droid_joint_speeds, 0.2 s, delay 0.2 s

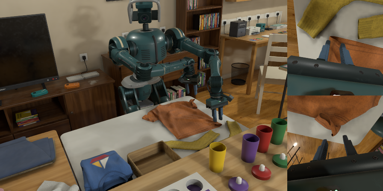R joints 80 -2 -91 93 79 -79 -23, 346 140 850, -1 18 -98, -88 -46 -8, 42. L joints 79 13 -90 53 -104 74 39, 621 100 805, 16 1 -99, -6 -100 -2, 28. Torso joints 342. Base. Camera 1445 -756 1496, -81 41 -42, 47 88 -6

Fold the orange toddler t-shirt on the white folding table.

[-0.11, -0.03, -0.09, -0.10, -0.10, 0.10, -0.05, 0.62, -0.05, -0.02, -0.02, -0.04, -0.02, -0.05, 0.00, 0.75, 0.000, 0.000, 0.000, 0.00]
